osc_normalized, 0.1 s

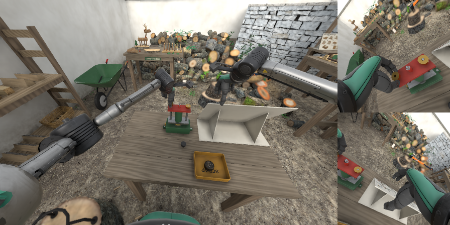R 574 -195 304, 0 0 -100, 100 -2 0, 80, tips 15 -1 125, 23 94 125, 6 94 125, -10 40 66, -22 39 60. L 614 45 218, 0 0 -100, -100 2 0, 21, tips 15 -29 124, 24 -66 125, 6 -65 124, -10 -43 56, -22 -42 51. Base. Head 5 40. Camera 101 8 611, 74 7 -67, 9 -100 0

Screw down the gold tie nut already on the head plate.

[0.000, 0.000, 0.000, 0.000, 0.000, 0.000, -0.67, 0.000, 0.000, 0.000, 0.000, 0.000, 0.000, 0.000, 0.000, 0.000, 0.000, 0.000, 0.000, 0.000, 0.000, 0.000, 0.013, -0.006, -0.005, 0.000, 0.000, 0.000, 0.86, -0.006, 0.037, 0.012, 0.006, -0.025, 0.006, 0.000, -0.013, 0.006, 0.000, 0.000, 0.000, 0.000, 0.000, 0.000, 0.000, 0.000, 0.000, 0.000, 0.000]
